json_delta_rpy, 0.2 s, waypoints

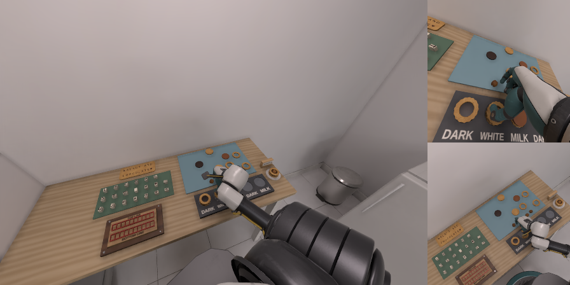R 360 -320 63, 13 20 -97, 83 -56 0, 39, tips 15 10 115, 15 84 116, 6 44 74, -10 42 64, -21 39 59. Base. Camera 60 -60 661, 58 -49 -65, -64 -77 0

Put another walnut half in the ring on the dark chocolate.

{"arm": {"position": {"x": 8.8, "y": -37.9, "z": -0.1}, "rotation": {"roll": 0.1, "pitch": 0.0, "yaw": -10.0}, "thumb": {"thumb_x": -0.1, "thumb_y": -0.1, "thumb_z": 0.0}, "index": {"index_x": -0.2, "index_y": -0.7, "index_z": -0.7}, "middle": {"middle_x": 0.0, "middle_y": 0.3, "middle_z": -0.4}, "ring": {"ring_x": 0.0, "ring_y": -1.1, "ring_z": 0.5}, "little": {"little_x": 0.3, "little_y": 0.1, "little_z": 0.2}}}
